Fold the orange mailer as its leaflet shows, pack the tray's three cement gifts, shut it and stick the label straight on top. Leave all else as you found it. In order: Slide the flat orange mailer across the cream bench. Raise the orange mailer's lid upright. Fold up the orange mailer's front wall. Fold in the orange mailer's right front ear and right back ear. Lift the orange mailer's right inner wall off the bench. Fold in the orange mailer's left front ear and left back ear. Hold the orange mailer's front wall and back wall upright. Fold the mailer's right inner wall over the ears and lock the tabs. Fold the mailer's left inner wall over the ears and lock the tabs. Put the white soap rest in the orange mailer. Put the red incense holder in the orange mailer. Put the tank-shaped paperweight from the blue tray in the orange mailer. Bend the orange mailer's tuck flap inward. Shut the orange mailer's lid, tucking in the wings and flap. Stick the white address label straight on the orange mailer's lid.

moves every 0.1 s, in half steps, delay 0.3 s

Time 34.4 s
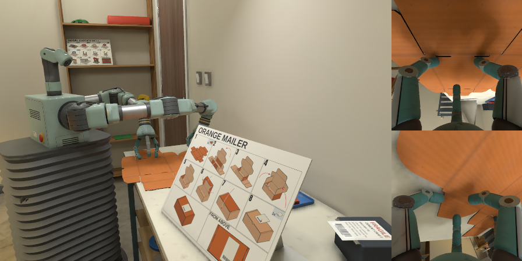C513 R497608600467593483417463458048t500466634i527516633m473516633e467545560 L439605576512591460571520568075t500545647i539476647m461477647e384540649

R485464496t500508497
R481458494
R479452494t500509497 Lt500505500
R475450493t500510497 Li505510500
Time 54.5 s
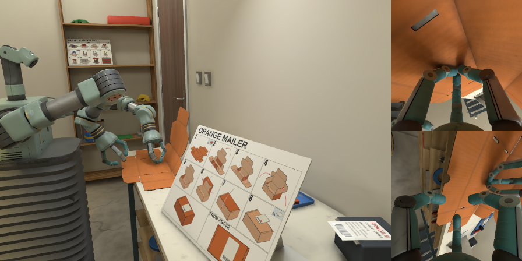C513 R417599540554583515583445502046t500469633i527516633m473516633e426514487 L452608562525588460594488532004t500512646i505496644m489494646e385543630

Lt500503501i522492508
Li523492508
Li524491509
R500506498 Li525491509
R502516498 Li526490509
R502532498500500502500 Li527489509
R504546501
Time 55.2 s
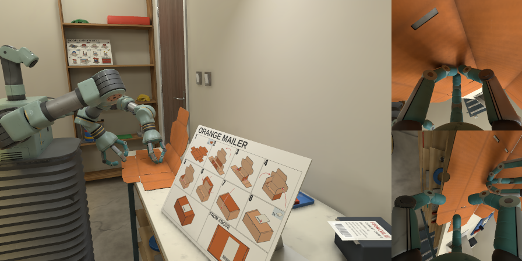C513 R418599540554583515583445502046t500469633i527516633m473516633e426514486 L452608562525588460594488532005t500512647i506496644m489494646e385542630

R506554501 Li528488509
R510552502 Li529488509
R516538503 Li530487510
R525522506 Lt500499500i531487510
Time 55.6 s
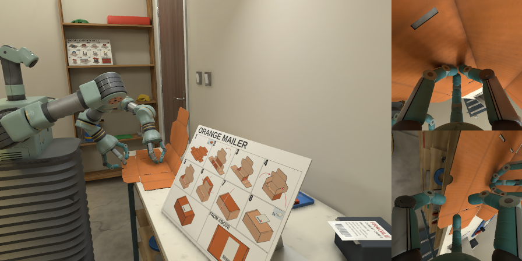C513 R418603540554583515584445502046t500469633i527516633m473516633e427517487 L452608561525588460594488532006t500513647i506496644m489494646e385542630

R529506507501500504500 Lt500498499i532486510
R530492505504500511500 Li533486509
R524482504508498522500 Li533485509
R520472501513498531500 Li534485509
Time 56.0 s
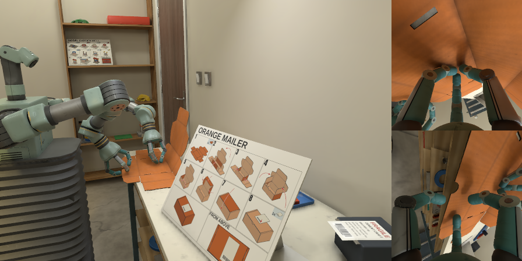C513 R421611540553583515584446502046t500469633i527516633m473516633e429523489 L452607561525588460594488532007t500514648i507496645m489494646e385542630

R518466501520496536500
R520464501526496537500 Li535485509
R524464502533496532500 Li535484509
R526462502539498523500t500504498 Li536484509
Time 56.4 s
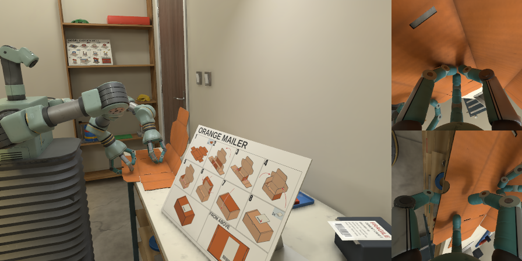C513 R425609541545588518589454501047t500467633i527516633m473516633e430524478 L452607561525588460594488532006t500512647i507496645m489494646e385542630

R530462503542500515500t500505498
R532462502543502508500t500506498
R538466501538504501500t500507497
R545468498528508493500 Li536483508
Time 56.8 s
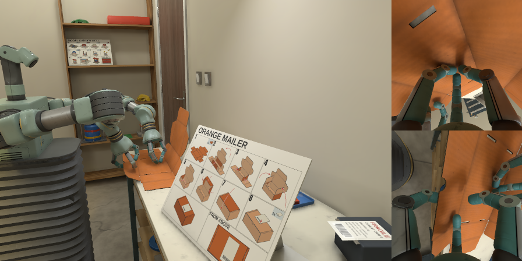C513 R427604542527590534596472497049t500465634i527516633m473516633e431529459 L452607561525588460594488532006t500512647i508496645m489494646e385542630

R551470497519510487500t500507497 Li537483508
R553474497513510484500 Li537482508
R555482497511510486500
R557490498506508487500t500506497
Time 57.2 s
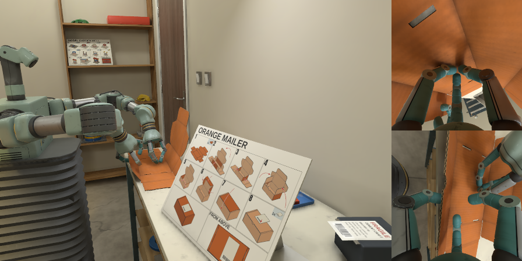C513 R433599543526581552596475490048t500467633i527516633m473516633e429535445 L452607561525588460594488532007t500512647i508496645m489494646e385542630

R557500500503504494500t500506498 Li537482508
R554508503500498502500
R546516504497496508500t500503500
R538518505496494510500
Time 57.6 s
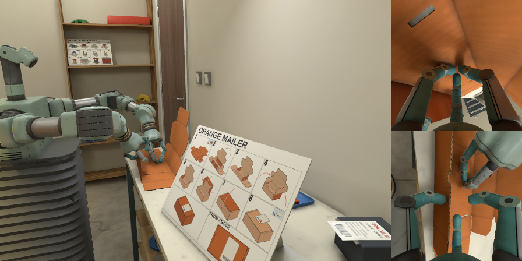C513 R442595542535575556593469483046t500469632i527516633m473516633e428537441 L453607561525588460594488532007t500512647i509495646m489494646e386542630

R516510503497498506500t500501501
R490496498500502498500t500501501
R462486497501504492500t500500501 Li537482508
R444484496499502494500t500499501
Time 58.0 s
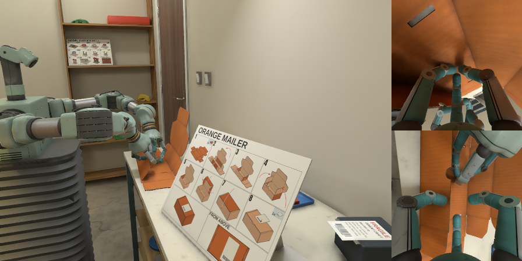C513 R449597542533577556594471485045t500471632i527516633m473516633e428538441 L453607561525588460594488532007t500512647i509495646m489494646e386542630

R433490499496498501500t500498501
R431502500490494508500t500497501 Li537481508
R437512501489492514500
R445516501489492514500t500498501
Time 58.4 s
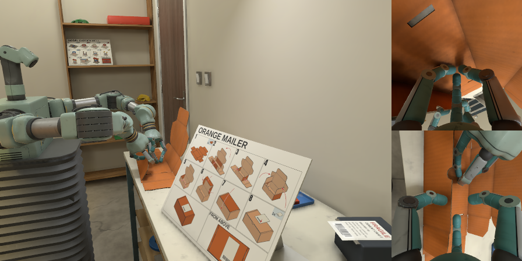C513 R446596542534576555594469484044t500472632i527516633m473516633e428537441 L453607561525588460594488532007t500512647i509495646m489494646e386542630

R462514499492492513500e502490513 Li538481508
R478508500
Rt500500499
R498500502498500502500
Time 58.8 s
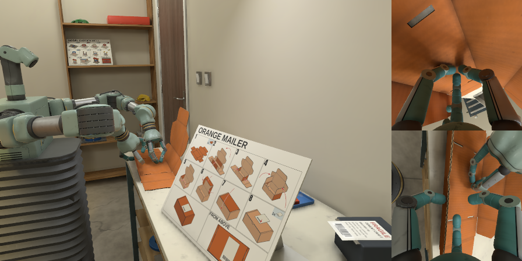C513 R435597542528580552596474489046t500469633i527516633m473516633e428535443 L453607561525588460594488532007t500512647i509495646m489494646e386542630

hold
hold
R492480490494518501500
R481460478487538504500
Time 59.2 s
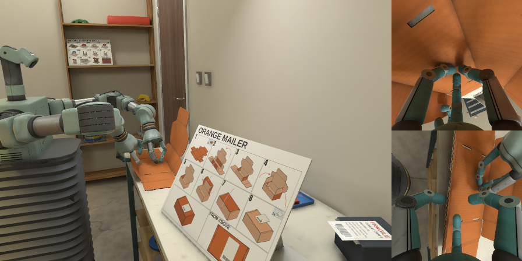C513 R432599541524583551597477491046t500469633i527516633m473516633e429534444 L453607561525588460594488532007t500512647i509495646m489494646e385542630

R471434467477562506500
R469420458472580509500
R476420449469592515500
R488430443470598523500
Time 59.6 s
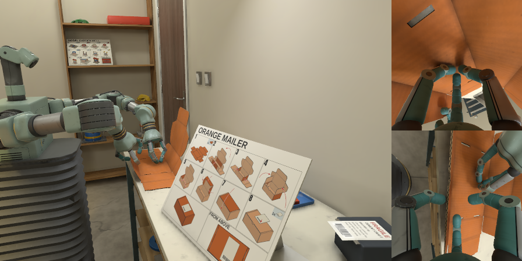C513 R431596540527584546596478484046t500469633i527516633m473516633e429531446 L453607561525588460594488532008t500512647i509494646m489494646e385542630

R507444438474604532500 Li539481508
R523456435477610539500
R538468432482612544500
R547478429484612546500
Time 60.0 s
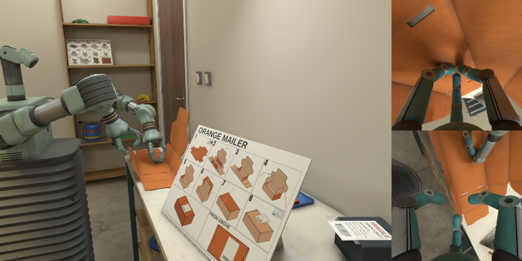C513 R427584531536592516580479443046t500469633i527516633m473516633e426514456 L453607561525588460594488532007t500512647i509495646m489494646e385542630

R551484428488610547500
R553486430488608545500
R553488430490606545500
R552490434490606545500
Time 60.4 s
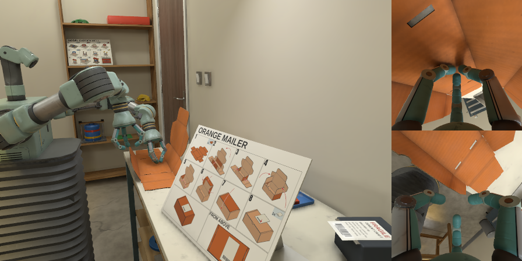C513 R432578519513598488534485407046t500469633i527516633m473516633e425511456 L453607561525588460594488532008t500512647i509495646m489494646e385542630

R551496442494606544500
R551502454501606543500
R551512472510606538500
R551522489516606535500
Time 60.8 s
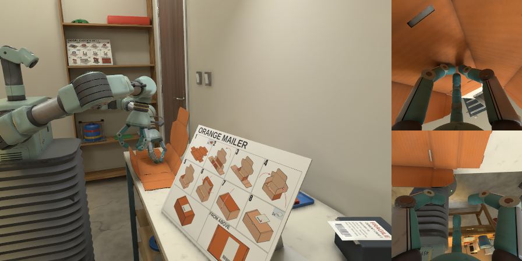C513 R440576507477596486478480404046t500469633i527516633m473516633e425515451 L453607561525588460594488532008t500512647i509495646m489494646e385542630

R547532508523606530500
R545540524530608528500
R542544536534608524500
R541544542535608522500
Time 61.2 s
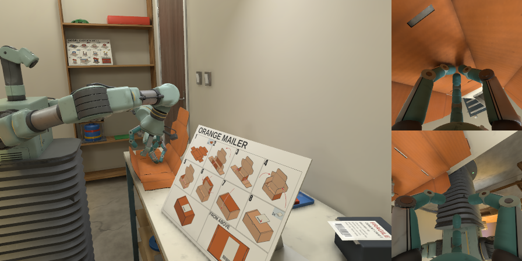C513 R448577502453587512431472433046t500469633i527516633m473516633e427525444 L453607561525588460594488532008t500512647i509495646m489494646e385542630

R536538539531594520500 Li539480507
R529528533528576515500
R516516523519548509500
hold
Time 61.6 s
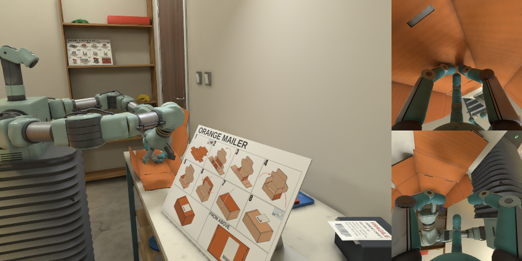C513 R455585508461575554408468479046t500469633i527516633m473516633e424542431 L453607561525588460594488532008t500512647i510495646m489494646e385542630

Li538481508
hold
Li537481508
hold
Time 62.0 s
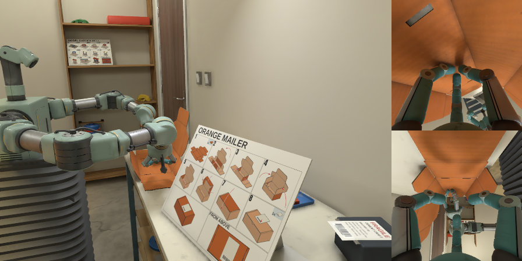C513 R460588512478564573408462507046t500469633i527516633m473516633e420551422 L453607561525588460594488532008t500512647i511494645m489494646e385542630

hold
R499500504 Li537482508
R497500506 Li536482508
R497500508
hold
Li535482508
hold
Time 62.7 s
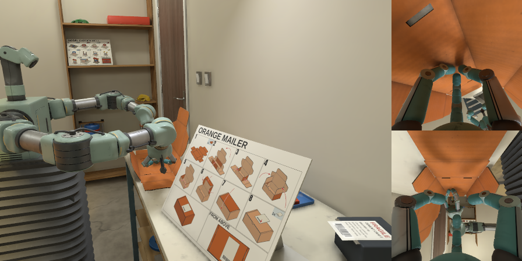C513 R460588513479564574408462507046t500469633i527516633m473516633e420551422 L453607561525588460594488532008t500512647i510494645m489494646e385542630

hold
Rt500498501i502501501m498501501 Li534483508
Rt500484507i514508508m486508508
Rt500456508i539522510m461522510
Rt500435498i555532501m445532501
Rt500441487i554531487m446531487 Li533483508
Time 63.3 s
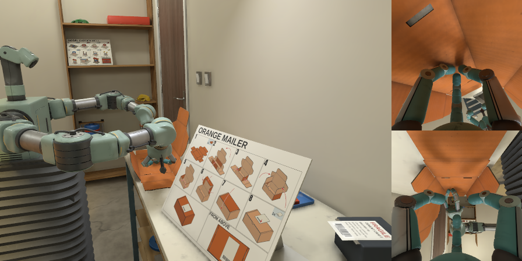C513 R460589513479564574408462507049t500467634i528516634m472516634e420551422 L453607561525588460594488532008t500512647i510494645m489494646e385542630

hold
Rt500486491 Li533484509
hold
Li532484509
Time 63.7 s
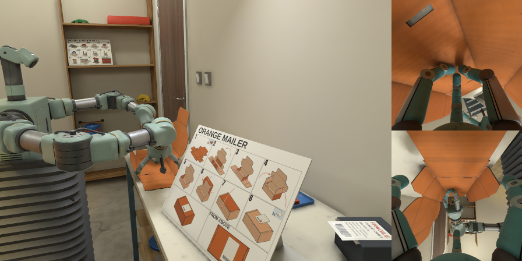C513 R460589513479564574408462507142t500398632i587550636m413550636e420551422 L453607561525588460594488532008t500512647i510494645m489494646e385542630

R499502504
R499512508502502500500
R495524515504502501500
R492534523
R491538529504500501500
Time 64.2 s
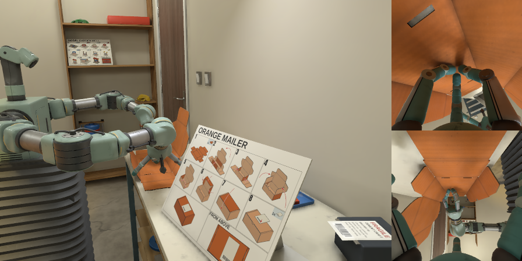C513 R460589513479564574408462507142t500391627i595555629m405555629e420551422 L453607561525588460594488532007t500512647i509495646m489494646e385542630

R490540533
R490536535
R488528534e511510520 Li534483508
R488518532
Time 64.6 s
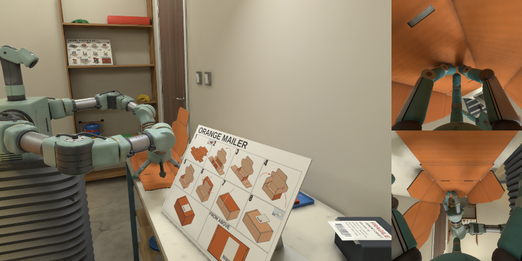C513 R459594516479563575408461507142t500391627i595555629m405555629e420555423 L453607561525588460594488532007t500512647i509495646m489494646e385542630

R490510533
R491506531
R493502527
R494500521
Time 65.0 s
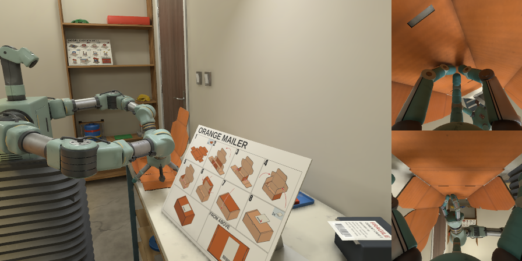C513 R457599522479562576408461506142t500391627i595555629m405555629e421557426 L453607561525588460594488532007t500512647i509495646m489494646e385542630

hold
hold
hold
R499498504t500507506m507496505
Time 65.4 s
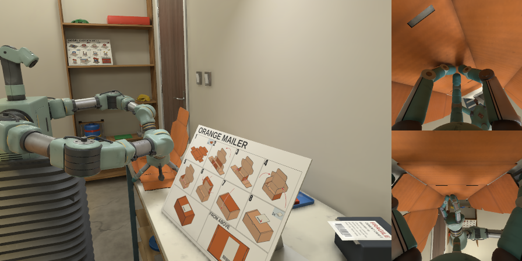C513 R456600526479562576408461507142t500391627i596555628m405555629e423557428 L453607561525588460594488532007t500512647i509495645m489494646e385542630

R500498502t500512510m511493508
R500498500t500508507m511494508
R500498498t500496496m510494508 Li534482508
R498498498m510494508
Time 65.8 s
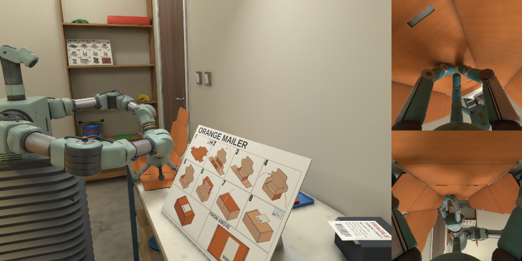C513 R456600526479562575408461506142t500394630i597555628m408553631e423557429 L453607561525588460594488532007t500512647i509495645m489494646e385542630

R499498496m511493508
R501496494m512493506
R501496494m511494504
R501494494m509495502
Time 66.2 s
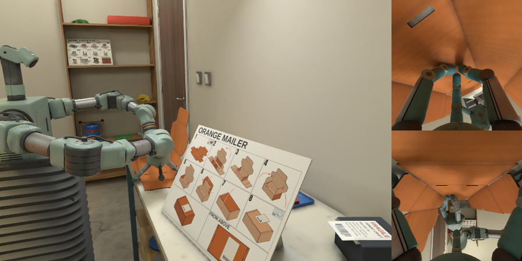C513 R456600526479562575408461507142t500393629i596555628m421546641e423557428 L453607561525588460594488532007t500512647i509494645m489494646e385542630

R501494496m507496501
R500492498t500501501i499499501m502499501 Li535483508
R500492500t500510507i487493510m516491504
R500490502t500504503i496498503m502499500
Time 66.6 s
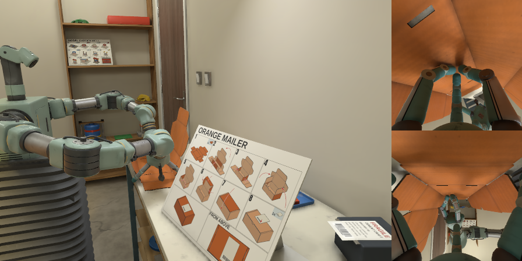C513 R456600525479562576408461506142t500392628i596555628m434538646e422557428 L453607561525588460594488532007t500512647i509494645m489494646e385542630

R500490502t500510508i491495506
R499488506t500503502i496498503m503498500
R499488508t500513507i482489511m523487501
R496488511t500521508i468482514m539477498
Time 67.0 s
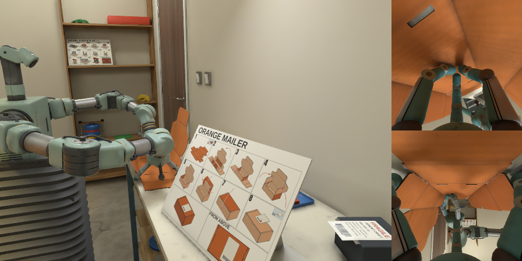C513 R457598524479562576408461507142t500398632i590552633m442534648e422557427 L453607561525588460594488532007t500512647i509495645m489494646e385542630

R495490515t500522509i468482513m536479496
R492492521t500531511i463480508m531482488
R492494523t500536511i465480505m522488487 Li535482508
R492496523t500529506i477486502m509495493
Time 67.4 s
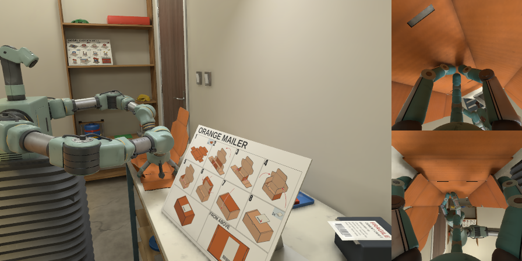C513 R457597525479562576408461507120t500414640i569539645m467519648e422556427 L453607561525588460594488532007t500512647i509495645m489494646e385542630

R492496523t500515499i491493498m498501501
R491496527502500500500t500507495i494498494m498501505
R490498535504500503500t500499497i510508498m485509510
R489500541506500503500t500486499i515511500m458524509
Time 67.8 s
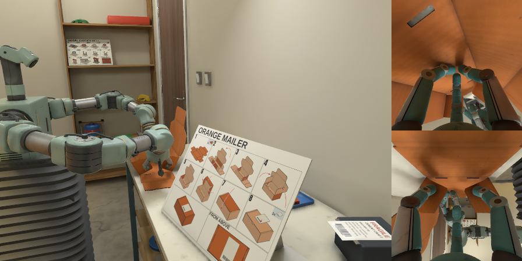C513 R456596528479562575408461507053t500449651i538520651m491505637e423556429 L453607561525588460594488532007t500512647i509495646m489494646e385542630

R489504543506500503500t500483500i517512501m459524506
R487510540506500501500t500485500i513509500m469518501
R488514536506500501500t500491500i509506499m485509498
R488514532508500501500t500495499i507505498m492504498
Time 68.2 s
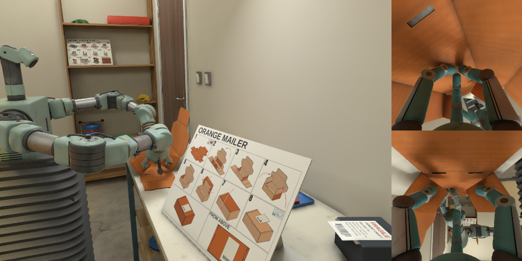C513 R454596533479560577408460506084t500443648i547526649m465520649e424556432 L453607561525588460594488532007t500512647i509495646m489494646e385542630

R491512529t500497499i505503498
R494508523i504502499m497502499
R495502515502500500500t500498500i503502500
R500500500m498501500
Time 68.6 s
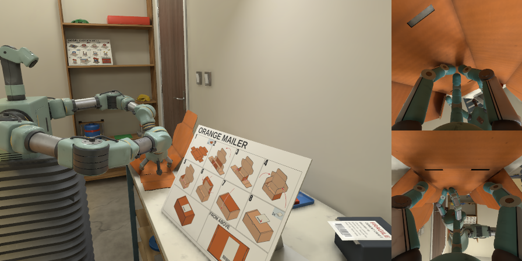C513 R452598539478557579409459504118t500432647i557533648m442533648e425559434 L453607561525588460594488532007t500512647i509495645m489494646e385542630

R505496485
R510494465498500500500t500499500
R513492451i502501499
R516492442496500499500
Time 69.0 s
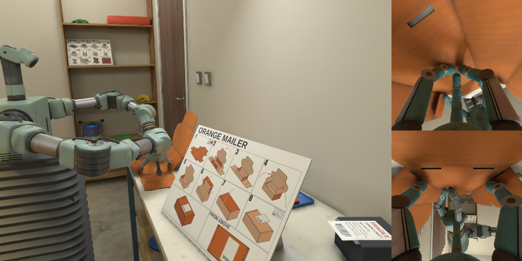C513 R452598541478556580409459504122t500430647i559534648m440535647e426561436 L453607561525588460594488532007t500512647i509494645m489494646e385542630

R517494438494500499500m499501499
R518490434490500498500
R518484432483500495500t500498499i502501499
R519470428471500491500m499501500
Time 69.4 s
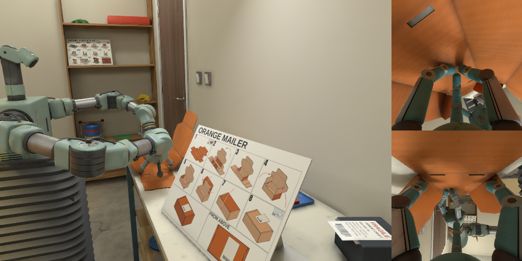C513 R454597533478558579409459504124t500430647i560535647m439535647e424559432 L453607561525588460594488532007t500512647i509495645m489494646e385542630

R513472447475500494500i501501500
R507480471483500495500
hold
hold
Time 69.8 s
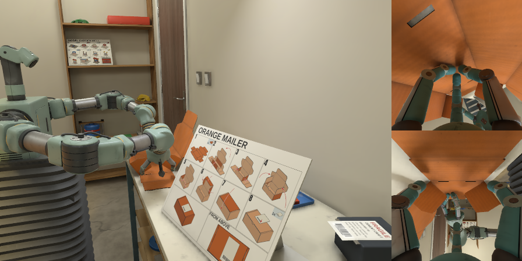C513 R458595521480566572407463509128t500428646i562536646m438536647e422554427 L453607561525588460594488532008t500512647i509495646m489494646e385542630

Li536482508
R500498502 L500498502500500500500
hold
L498500502
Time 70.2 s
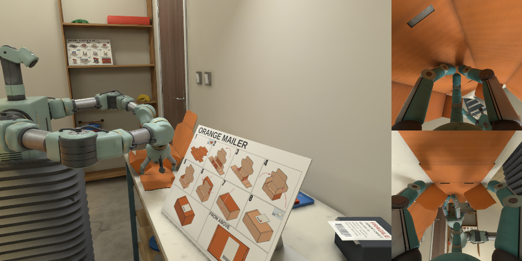C513 R458594518481570569407465511128t500428646i562536647m438536647e422550426 L453607561525588460594488532007t500512647i509495645m489494646e385542630

Li530486506
Li528487506
R496494497498500500500 L491518507i526488505
R500486488490500498500 L486536508499500504500i525489505
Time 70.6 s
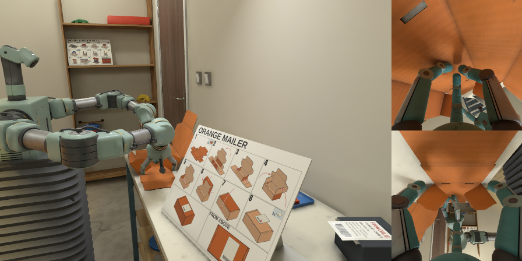C513 R459594518481570569407465511128t500428646i562536647m438536647e422550426 L454605561526588460594487532013t500512647i516491648m489494646e386541630

R502478476483500495500 L483550507501498506500i523490505
R506472467475500494500 L485550505i523489506
R508472465475500494500 L489542502501500506500i526488508
R509480473
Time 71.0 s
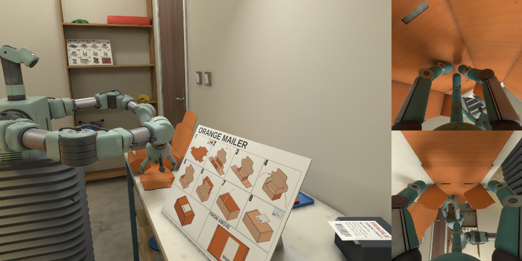C513 R458593517482572567407466511128t500428646i562536647m438536647e422549425 L453606561526588460594487532011t500512647i514492647m489494646e385542630

R506490487490500498500 Li532484510
hold
hold
Li534483510
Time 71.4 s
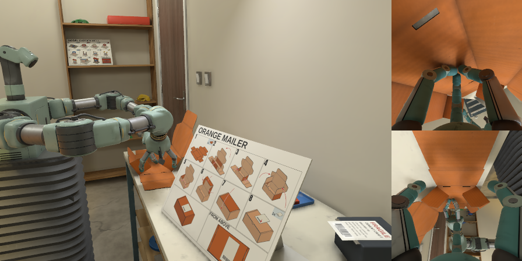C513 R459589511484580558406470515128t500428646i562536647m438536647e422543426 L451608562525588460594488532005t500512647i506496644m489494646e385543631

R500500500
Lt500501500
Li535483510
R500500498
Li536482510
hold
R502500500 Li537482510
hold
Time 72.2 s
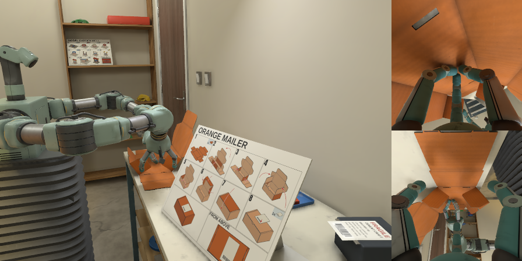C513 R460589511484581557406471516128t500428646i562536647m438536647e422542426 L452608562524589460594489532006t500513646i506496644m489494646e385543631

hold
Li538481510
Rt500499500i501500500m499500500
Rt500496500i503502500m497502500 Li539481510
Rt500493500i506504500m494503500
Rt500492500i507504500m493504500
Ri505503500m495503500 Li540480509
hold
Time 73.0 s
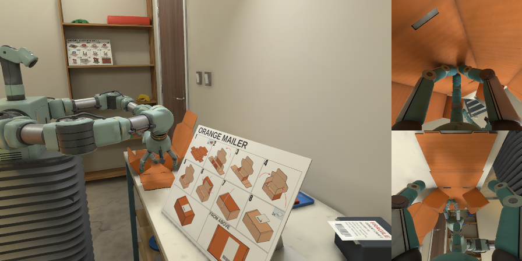C513 R460589511484581557406471516131t500426646i564537647m436537647e422542426 L452608562524589460594489532006t500513646i507496644m489494646e385542631

hold
Li540480510
Rt500502500i498499500m501499500
R500500498498504502500t500512500i491495500m509495500 L494534499
R503502496493510503500t500513500i490494500m510494500
R503504492489518504500t500511500i490494500m509495500
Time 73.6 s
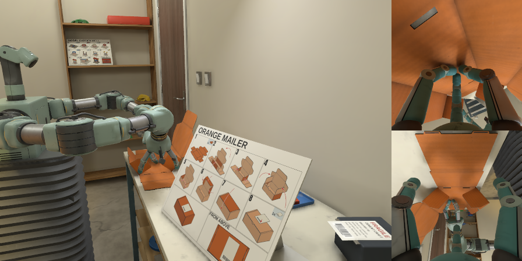C513 R460589511484581557406471516142t500418646i571541646m429541647e422542426 L452608562525589460594488532007t500513646i508495644m489494646e385542631

R506508491487526506500t500507500i490494500m509495500
R506508489483530507500t500505500i490494500m509495500
R506508489482532509500t500504500i490494500m509495500
R506508489482534509500t500505500i490494500m509495500 Li540481510
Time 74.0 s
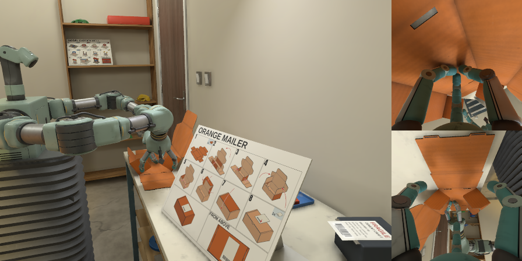C513 R460589510486582555407470521123t500431646i560535647m439535647e422542426 L452608562525588460594488532007t500513646i508495644m489494646e385542631

R506510489482534509500t500507500i490494500m509495500
R508508489482534509500t500508500i490494500m510494500
R508508489480534509500t500509500i490494496m510494499
R508510489480534509500t500508500i490494492m510494496
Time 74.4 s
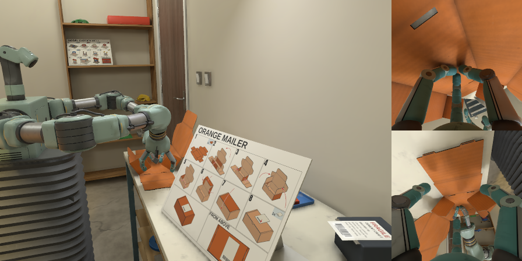C513 R461591508491587549414469540102t500438647i548528647m450529647e421540425 L452608562525588460594488532007t500513646i508495644m489494646e385542631

R508510489480534509500t500508500i489494488m510494491
R508508487482534509500t500508500i494496492m511493487
R508508487482532509500t500512493i497498494m504498494
R506510487482534509500t500512490i498499497m503498494
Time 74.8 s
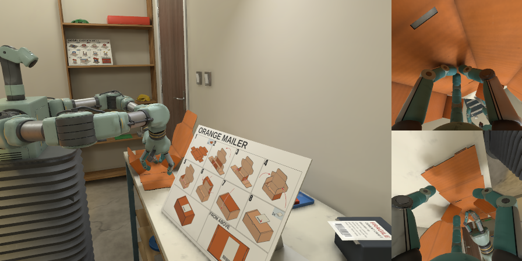C513 R463593506496591540426470560075t500448647i535520643m462522646e422538427 L452608562525588460594488532007t500513646i508496644m489494646e385542631

R508510487480534509500t500512487m502499497
R508510487480534509500t500509495i495498497m505497496
R508512489480534509500t500497503i500500499m500500499
R506514489482530509500t500498501i501500500m500501500
